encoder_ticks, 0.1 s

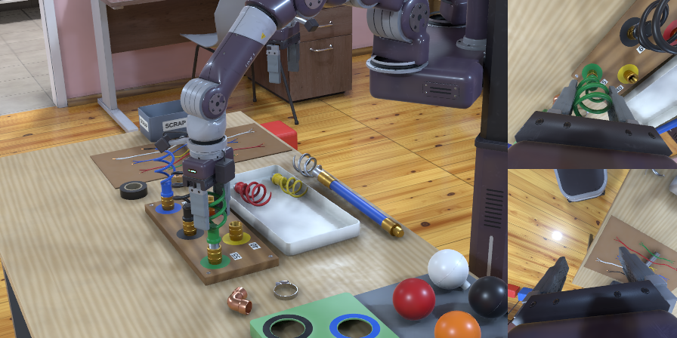R joints -31 31 19 94 0 36 31, 413 27 177, 0 0 -100, 0 100 0, 94. L joints 71 56 18 55 0 50 105, 235 686 115, 0 0 -100, -7 -100 0, 55. Torso joints 767. Camera -513 1854 803, 45 -80 -40, -88 -47 -4
1692,2400,2266,3121,2048,2454,2403,94,2854,2690,2253,2678,2053,2618,3238,55,767

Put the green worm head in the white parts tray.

1693,2398,2266,3123,2048,2452,2403,94,2856,2688,2251,2678,2051,2627,3590,49,767
